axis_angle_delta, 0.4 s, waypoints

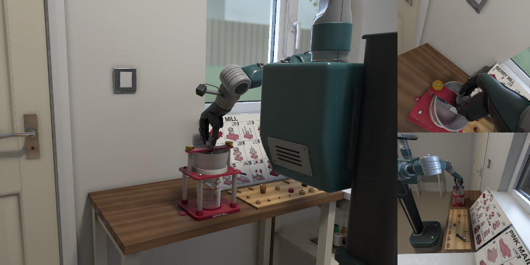R 493 -5 230, 1 -2 -100, 100 1 1, 19, tips 15 30 124, 23 64 125, 6 63 125, -10 43 56, -22 42 51. Base. Camera -410 549 445, 86 -49 -18, -49 -87 2

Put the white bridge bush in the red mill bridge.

position: -0.1 -0.1 -0.7; rotation: -0.53 -0.84 -0.08 0.2; gripper: 0.4; thumb: 0.0 0.9 -0.2; index: -0.1 -0.4 -0.1; middle: 0.0 -0.5 -0.2; ring: 0.0 -0.1 0.0; little: 0.1 -0.2 0.1
base: 0.0 0.1 0.0
